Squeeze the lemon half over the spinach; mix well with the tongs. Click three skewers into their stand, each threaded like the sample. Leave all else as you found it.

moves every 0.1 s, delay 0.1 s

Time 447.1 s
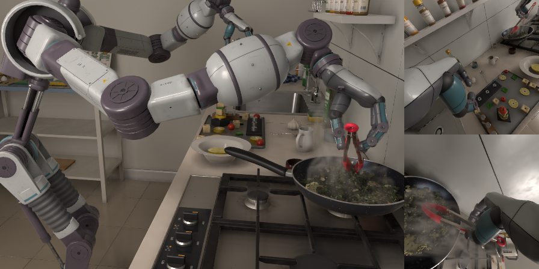C519 R584574446483588455591497459022t523534653i530578654m506575653e461558466 L540549653492599485410500545008t524462633i526422635m509446593e448553739

hold
hold
hold
hold
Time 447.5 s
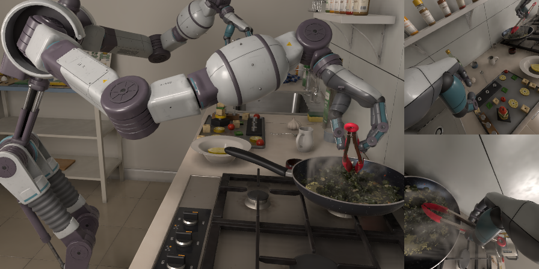C519 R584574446483588455591497459022t523534653i530578654m506575653e461558466 L540549653492599485410500545008t524462633i526422635m509446593e448553739

hold
hold
hold
hold
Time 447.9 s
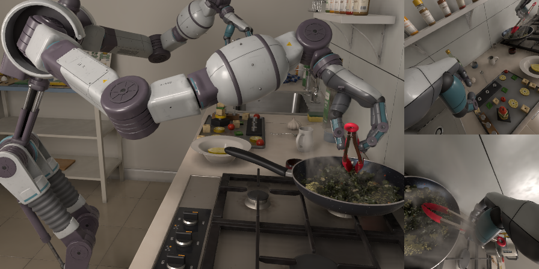C519 R584574446483588455591497459022t523534653i530578654m506575653e461558466 L540549653492599485410500545008t524462633i526422635m509446593e448553739

hold
hold
hold
hold
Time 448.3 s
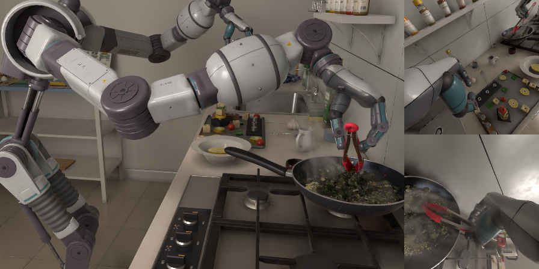C519 R584574446483588455591497459022t523534653i530578654m506575653e461558466 L540549653492599485410500545008t524462633i526422635m509446593e448553739

hold
hold
hold
hold
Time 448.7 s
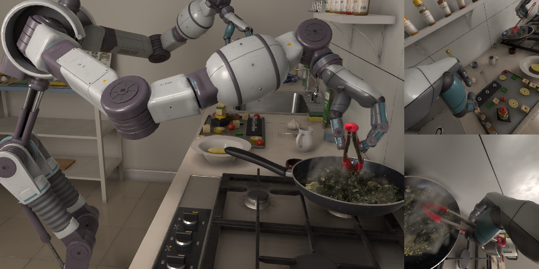C519 R584574446483588455591497459022t523534653i530578654m506575653e461558466 L540549653492599485410500545008t524462633i526422635m509446593e448553739

hold
hold
hold
Rt500533488m500486493
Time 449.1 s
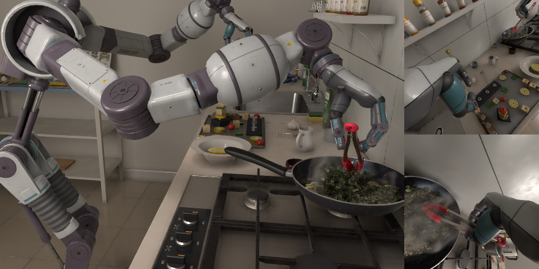C519 R584574446483588455591497459022t523534653i530578654m506575653e461558466 L540549653492599485410500545008t524462633i526422635m509446593e448553739

hold
hold
hold
hold
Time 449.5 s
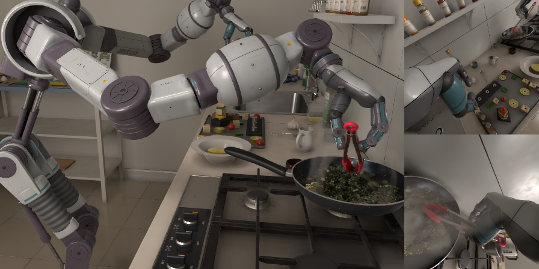C519 R584574446483588455591497459022t523534653i530577654m506575652e461558466 L540549653492599485410500545008t524462633i526422635m509446593e448553739

hold
hold
hold
hold
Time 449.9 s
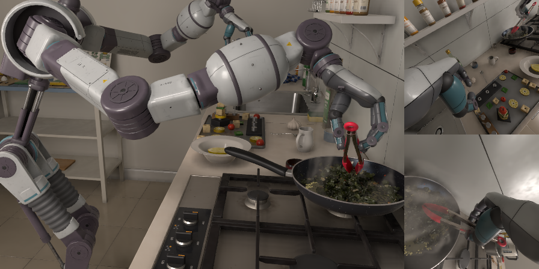C519 R584574446483588455591497459022t523534653i530577654m506575652e461558466 L540549653492599485410500545008t524462633i526422635m509446593e448553739

hold
hold
hold
hold
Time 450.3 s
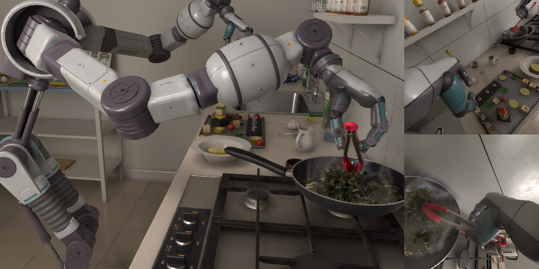C519 R584574446483588455591497459022t523534653i530577654m506575652e461558466 L540549653492599485410500545008t524462633i526422635m509446593e448553739

hold
hold
R498496497496497502500
R496493494492495505500
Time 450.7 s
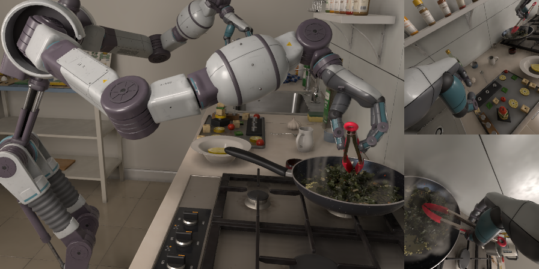C519 R584574446482588455591497459022t523534653i530577654m506575652e461558466 L540549653492599485410500545008t524462633i526422635m509446593e448553739

R496491492490494506500
R494492493490494506500
R484495498493496504500
R473499504497498502500
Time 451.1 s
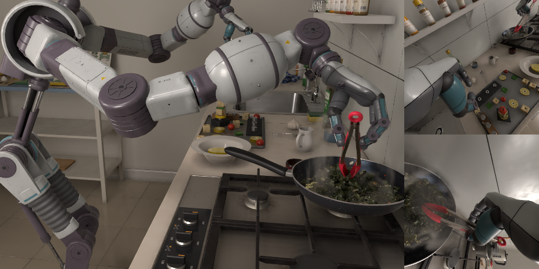C519 R581570443480579442595500467022t523534653i530577654m506575652e458556463 L540549653492599485410500545008t524462633i526422635m509446593e448553739

R467500506
R465501507500500500500
R461507511e469497477
R460514513500501501500e467496477
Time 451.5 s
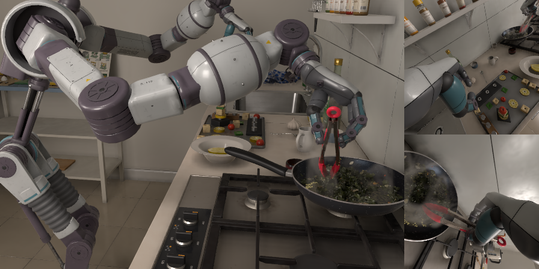C519 R568570445481577439595499469022t523534653i530577654m506575652e446556454 L540549653492598485410500545008t524462633i526422635m509446593e448553739

R476519507
R499521499
R522516489500501501500
R536509482
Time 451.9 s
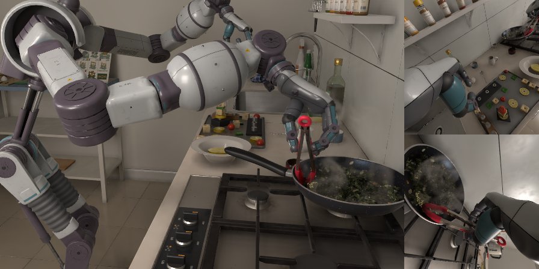C519 R561578447480577439595500469022t522533653i530577654m506575652e443558452 L539548653493599485410500545008t524462633i526422635m509446593e448553739

R543502479499500501500
R544499478497500501500m501485493
R543498478
R541496478497499499500
